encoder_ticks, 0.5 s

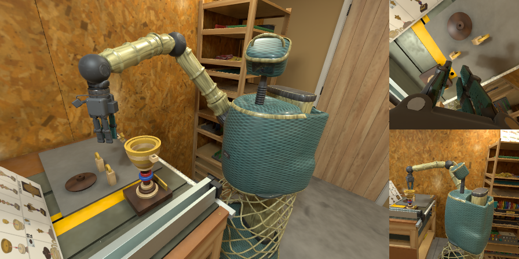R joints 144 11 47 86 -34 -76 70, 738 28 1105, 0 0 -100, -41 -91 0, 23. Torso joints 474. Base. Camera 658 668 1401, -34 -84 -41, -93 36 4
3684,2178,2579,3032,1662,1184,2847,23,474,0,0,2048

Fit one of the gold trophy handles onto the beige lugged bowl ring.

3686,2153,2510,3042,1697,1240,3040,23,475,0,0,2048
